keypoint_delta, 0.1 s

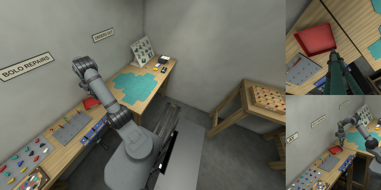R -413 672 547, 1 100 -1, 50 0 87, 11. Base. Camera 1598, 0 75 66, 100 0 0

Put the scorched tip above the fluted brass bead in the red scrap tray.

R470507534502499512491499494 B500500500
